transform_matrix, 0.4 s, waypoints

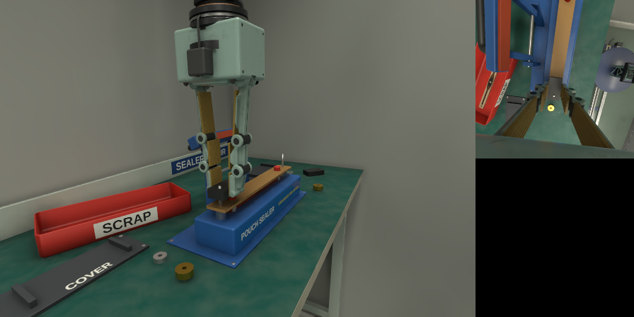R 650 75 121, 0 0 -100, -100 0 0, 33. Camera 404 424 257, 52 -82 -23, -85 -53 -3
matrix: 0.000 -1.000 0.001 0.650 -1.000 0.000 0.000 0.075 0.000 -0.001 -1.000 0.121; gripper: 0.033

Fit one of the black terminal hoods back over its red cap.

matrix: -0.001 -1.000 0.003 0.650 -1.000 0.001 0.001 0.074 -0.001 -0.003 -1.000 0.106; gripper: 0.000
